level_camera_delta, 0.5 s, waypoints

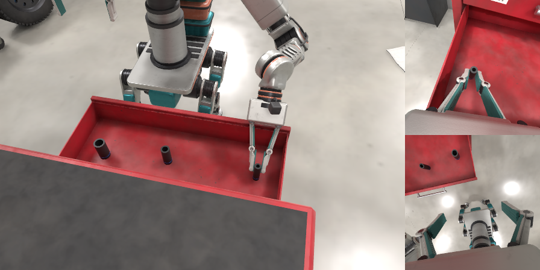R -334 475 787, 0 100 0, -97 0 25, 144. L 115 758 478, -17 72 -67, -97 0 25, 18. Camera 1527, -4 79 61, 100 5 0

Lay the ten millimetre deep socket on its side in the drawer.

R500500500500500500501 L500478501500500500482
